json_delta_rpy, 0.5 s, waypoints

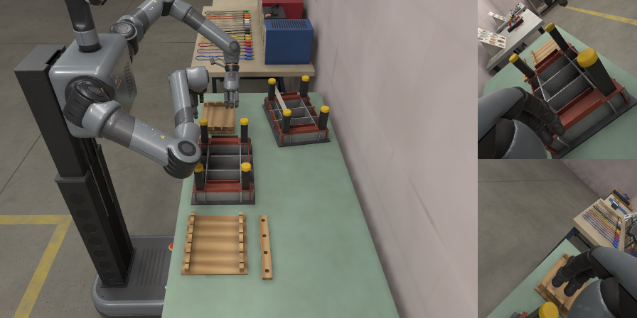R 328 157 270, -1 2 -100, -16 99 3, 70, tips 17 3 123, 27 90 125, 6 90 125, -13 40 66. L 462 357 178, 1 -1 -100, -1 100 -1, 44, tips 17 -16 124, 26 -77 124, 6 -77 125, -15 -77 121. Base. Camera 489 -1073 1044, 1 76 -64, 100 -2 -1

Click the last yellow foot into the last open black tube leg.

{"right": {"position": {"x": -8.8, "y": -24.4, "z": 23.3}, "rotation": {"roll": -0.4, "pitch": 0.4, "yaw": 0.1}, "thumb": {"thumb_x": 0.1, "thumb_y": 0.1, "thumb_z": 0.0}, "index": {"index_x": 0.3, "index_y": 0.2, "index_z": 0.0}, "middle": {"middle_x": 0.0, "middle_y": 0.1, "middle_z": 0.0}, "ring": {"ring_x": -0.2, "ring_y": 0.2, "ring_z": -0.2}}, "left": {"position": {"x": 0.2, "y": 0.7, "z": -0.3}, "thumb": {"thumb_x": 0.0, "thumb_y": 0.1, "thumb_z": 0.0}, "index": {"index_x": 0.1, "index_y": 0.0, "index_z": 0.0}, "middle": {"middle_x": 0.0, "middle_y": -0.8, "middle_z": 0.0}, "ring": {"ring_x": 0.3, "ring_y": 0.6, "ring_z": -0.1}}}
